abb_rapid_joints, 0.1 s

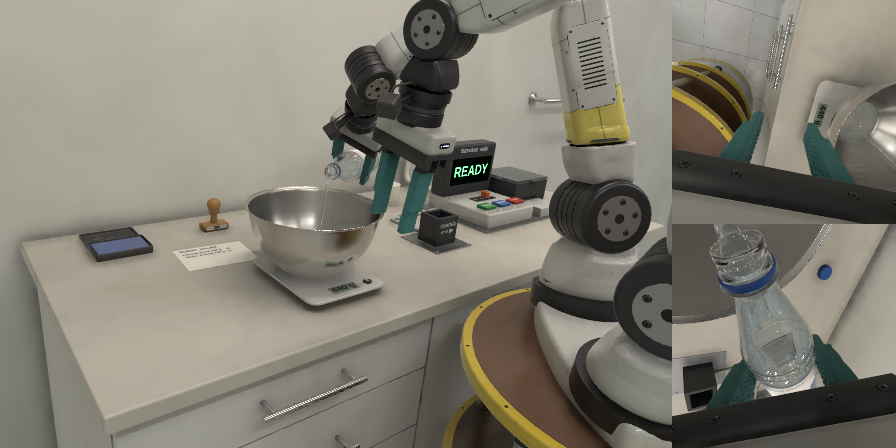R joints -13 11 -17 117 -54 54 -37, 527 -351 176, 13 -59 -80, 90 -27 34, 60. L joints -37 -2 -10 123 -7 53 75, 426 12 204, 13 -12 -98, 70 -70 18, 50. Camera 424 751 444, 11 -94 -34, -99 -14 7
T_ROB_R: MoveAbsJ [-13.1,11.3,-16.5,116.8,-54.0,54.4,-37.0], vmax, fine, tool0;
T_ROB_R: g_MoveTo 60.3;
T_ROB_L: MoveAbsJ [-36.6,-1.7,-10.2,122.9,-6.8,53.2,74.5], vmax, fine, tool0;
T_ROB_L: g_MoveTo 50.4;

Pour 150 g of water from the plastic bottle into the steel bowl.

T_ROB_R: MoveAbsJ [-13.2,11.2,-16.5,116.8,-54.0,54.6,-37.0], vmax, fine, tool0;
T_ROB_R: g_MoveTo 53.7;
